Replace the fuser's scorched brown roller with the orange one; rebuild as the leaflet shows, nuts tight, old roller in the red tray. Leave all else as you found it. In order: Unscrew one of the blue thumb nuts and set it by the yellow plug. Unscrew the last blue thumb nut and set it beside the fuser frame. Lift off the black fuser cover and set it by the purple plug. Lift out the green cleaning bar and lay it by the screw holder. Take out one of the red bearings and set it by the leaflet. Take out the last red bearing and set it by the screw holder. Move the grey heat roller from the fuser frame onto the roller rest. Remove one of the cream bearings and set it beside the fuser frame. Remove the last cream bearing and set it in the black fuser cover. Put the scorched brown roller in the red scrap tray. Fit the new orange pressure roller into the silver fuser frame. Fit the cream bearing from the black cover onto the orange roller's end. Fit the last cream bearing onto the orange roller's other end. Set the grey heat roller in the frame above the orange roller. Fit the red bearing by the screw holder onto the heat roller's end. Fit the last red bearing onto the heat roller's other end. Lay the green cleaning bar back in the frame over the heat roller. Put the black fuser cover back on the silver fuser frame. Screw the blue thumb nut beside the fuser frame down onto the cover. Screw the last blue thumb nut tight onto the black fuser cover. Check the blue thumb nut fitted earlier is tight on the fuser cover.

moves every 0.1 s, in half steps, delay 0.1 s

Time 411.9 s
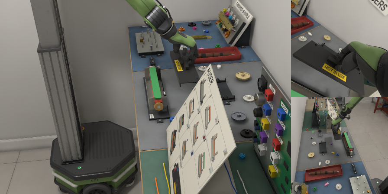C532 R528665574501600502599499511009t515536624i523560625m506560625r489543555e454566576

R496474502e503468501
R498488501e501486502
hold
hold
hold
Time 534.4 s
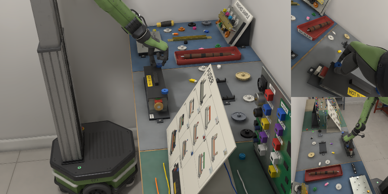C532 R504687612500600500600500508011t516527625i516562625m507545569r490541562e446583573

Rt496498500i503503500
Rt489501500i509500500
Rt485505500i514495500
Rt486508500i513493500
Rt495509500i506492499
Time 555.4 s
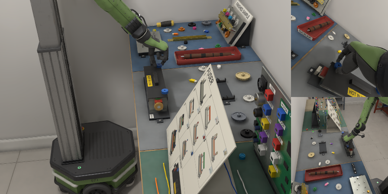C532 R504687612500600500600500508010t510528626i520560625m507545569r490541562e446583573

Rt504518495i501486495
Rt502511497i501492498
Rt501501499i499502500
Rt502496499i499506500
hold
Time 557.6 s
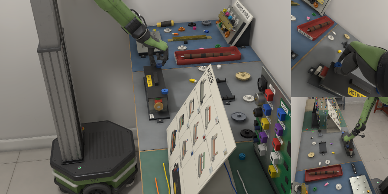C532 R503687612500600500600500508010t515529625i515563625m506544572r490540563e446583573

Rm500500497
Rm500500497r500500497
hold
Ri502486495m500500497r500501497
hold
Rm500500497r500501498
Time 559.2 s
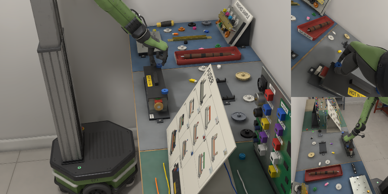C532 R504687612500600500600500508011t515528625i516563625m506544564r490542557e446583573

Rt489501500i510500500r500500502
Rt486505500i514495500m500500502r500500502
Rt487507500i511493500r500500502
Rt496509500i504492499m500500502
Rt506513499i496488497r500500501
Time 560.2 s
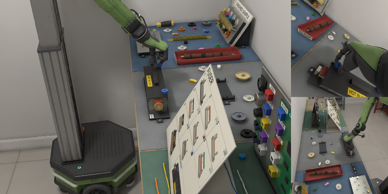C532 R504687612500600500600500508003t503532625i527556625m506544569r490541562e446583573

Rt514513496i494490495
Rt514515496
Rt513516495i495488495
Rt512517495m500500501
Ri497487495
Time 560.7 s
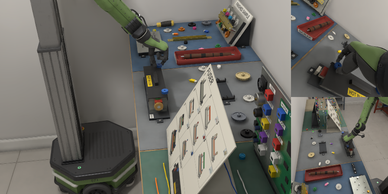C532 R504687612500600500600500508009t510528625i519561625m506544569r490541562e446583573

Rt504501499i497502500
Rt502498499i498504500
Rt502497499i500506500r500500501
Rt499498500i503504500
Rt492500500i508501500
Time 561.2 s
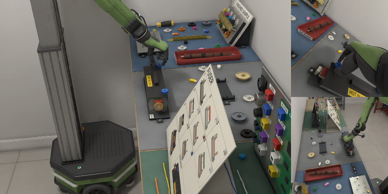C532 R504687612500600500600500508014t515525625i515565625m506544570r490541562e446583573

Rt487504500i513496500
Rt486507500i513493500
Rt492509500i507492500
Rt502511500i499490498
Rt510515499i493486496
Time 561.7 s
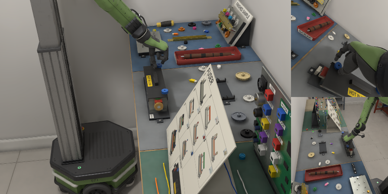C532 R504687612500600500600500508008t500530625i531561625m506544570r490541563e446583573

Rt512516498i492486495
Rt514511499i495491497
Ri495491496
Rt515511498i495491496
Rt514512497i494491495
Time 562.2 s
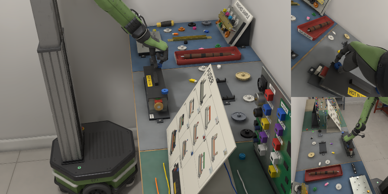C532 R503687612500600500600500508003t502532625i527556625m506544570r490541563e446583573

Rt515513496i494490495
Rt515515495i495489495
Ri495488495
Rt513517495
hold
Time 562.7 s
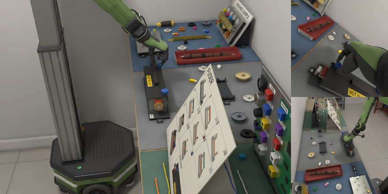C532 R504687612500600500600500508009t508528625i520560625m506544570r490541563e446583573

Rt506499500i498504500
Rt506496500i499506500
Rt504497500i500506500
Rt496499499i505503500
Rt489503500i511498501
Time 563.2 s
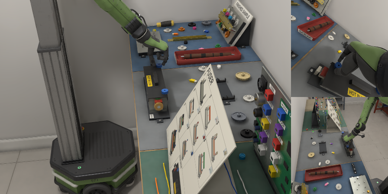C532 R504687612500600500600500508015t514525625i516566625m506544570r490541563e446583573

Rt486506500i513494500
Rt490508500i510493500
Rt498510500i502491499
Rt507513499i495488497
Rt512516498i492485495
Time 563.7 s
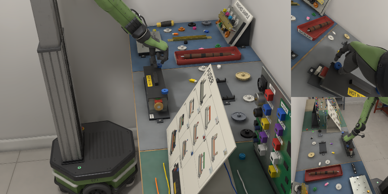C532 R504687612500600500600500508006t500531625i530559625m506544570r490541563e446583573

Rt514511499i494490497
hold
Rt514511498i495491496
Rt514512497
Rt515513497i495490495
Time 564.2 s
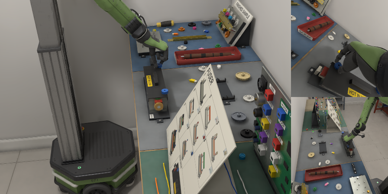C532 R504687612500600500600500508003t502532625i525556625m506544570r490541563e446583573

Rt516513496i495490495
Rt517514496i495489495
Ri496489495
Rt516516496
Rt511499500i495504500
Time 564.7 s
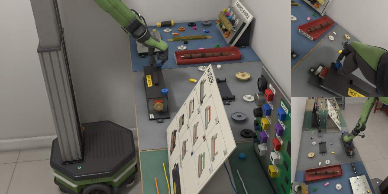C532 R504687613500600500600500508008t504529624i519559625m506544570r490541563e446583573

Rt511496500i496507500
Rt509495500i497507500
Rt501498500i503504500
Rt492501500i509500500
Rt486505500i513495500
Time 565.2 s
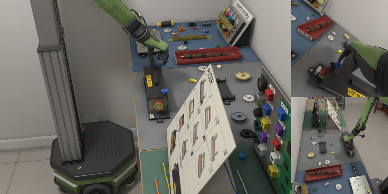C532 R504687612500600500600500508016t514524624i516567625m506544570r490541563e446583573

Rt486508500i512493500
Rt494509500i506492499
Rt504512500i498489498
Rt512515499i493485496
Rt515511500i493488497
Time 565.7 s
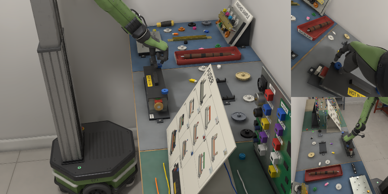C532 R504687612500600500600500508003t500532625i530558624m506544570r490541563e446583573

Rt514510499
hold
Rt514512497i494491495
Rt515512497
Rt516513497i494491495
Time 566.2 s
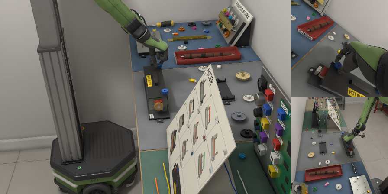C532 R504687612500600500600500508004t502532624i524557625m506544570r490541563e446583573

Rt517513496i495490495
Rt518514496i495489495
hold
Rt514515497i498488496
Rt513509499i498494498
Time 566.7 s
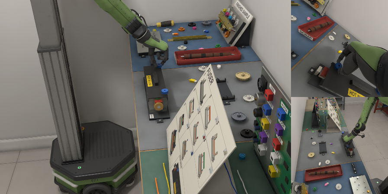C532 R504687613500600500600500509007t503530624i519559625m506544570r490541563e446583573

Rt512499501i497503500
Rt512494501i497508500
Rt511495501
hold
hold
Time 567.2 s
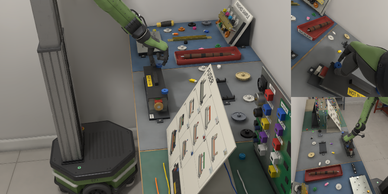C532 R504687612500600500600500508016t515524625i515567625m506544570r490541563e446583573

hold
hold
Rt500501499i500501500m500500502r500499501
Rm500499504r500499503
hold
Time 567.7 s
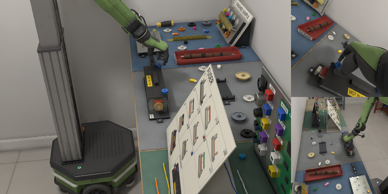C532 R504687612500600500600500508017t515524625i515568625m506544571r490541564e446583573

R500494500m500500502e503492501
R500480500e503478501
R500464500e501464502
R498458501e500458500
R498462501e500462500
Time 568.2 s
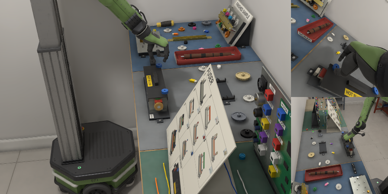C532 R504681612500600500600500508016t515525624i515569625m506543574r490540566e447579573

R498476501e500478500
hold
hold
R502502499
hold
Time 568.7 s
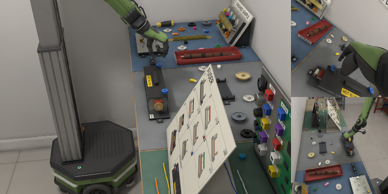C532 R504677612500600500600500508016t515525624i515569625m506543574r490540566e447574573

hold
R508508473496502500500t500496500i500503500
R516518441493504499500
R521524418
R524524405502500499500
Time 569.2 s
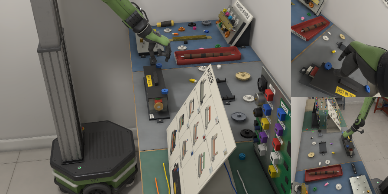C532 R506680604500600497600500506021t515522624i516571625m506544574r490540566e446574573

R521518400504496500500
R515510398505496502500
R508502398506496503500
R502494399506496503500
R492488402505496502500
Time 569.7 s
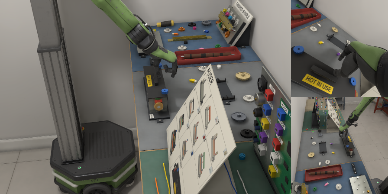C532 R510683576498600502600501509022t515521624i516572625m506544574r490540566e442577572

R486488412504498500500
R485496438496502497500
R489508463489506497500
R496508484492506498500
hold
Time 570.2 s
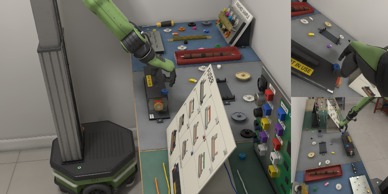C532 R507682558500600501600500508022t515521624i516572625m506544574r490540566e438580571

hold
hold
R501508502e503508501
R501522502e503520501
R500528500e502526499
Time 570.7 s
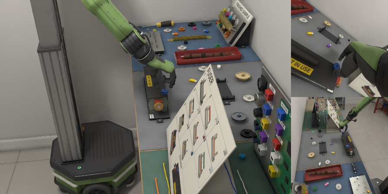C532 R507684558500600500600500508022t515521624i516572625m506544574r490540566e438581571

R502518499e500518500
hold
hold
hold
hold
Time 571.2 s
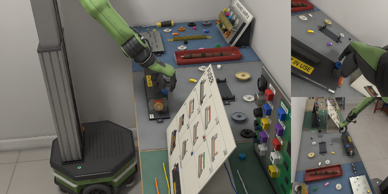C532 R507687558500600500600500508022t515521624i516572625m506544574r490540566e438585571

hold
Rt500504500i500497500
hold
Rt500504500i500497500
Rt499503500i499497500
Rt499503500i499497500
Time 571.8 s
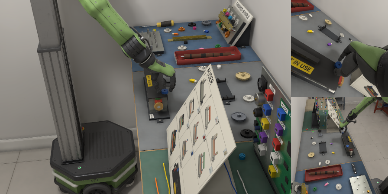C532 R507687558500600500600500508016t515525624i516569625m506544574r490540566e438585571

Rt500503500i500497500
Rt500503500i500496500
Rt500503500i500496500
Rt500498500i500496500
Rt500502499i500497499
Rt501508498i501492498m500500498r500500498
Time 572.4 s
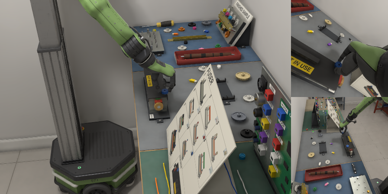C532 R507687558500600500600500508012t515527624i515565626m506544574r490540566e438585571

Rt501514497i502488496m500500497r500500497
Ri502487496m500500497
Rt501513497i502487496m500500497r500500497
Rm500500497r500500497
Rm500500497
Rm500500497r500500497
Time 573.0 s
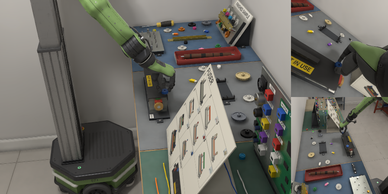C532 R507687558500600500600500508010t515529624i515564625m507544568r490540561e438585571

hold
Rm500500497r500501497
hold
Rm500500497r500501498
hold
hold
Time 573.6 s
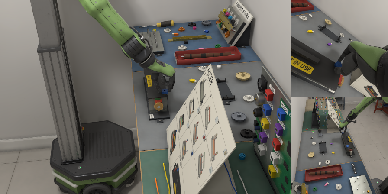C532 R507687558500600500600500508010t515529624i515564625m507544564r490541557e438585571

Rt501508498i501493498m500500502r500500502
Rt500496500i500504500m500500503r500499503
Rt498495500i501505500m500500504r500499503
Rt493497500i507503500m500500503r500499502
Rt488502500i512498500m500500503r500500502
Rt486506500i514493500r500500502
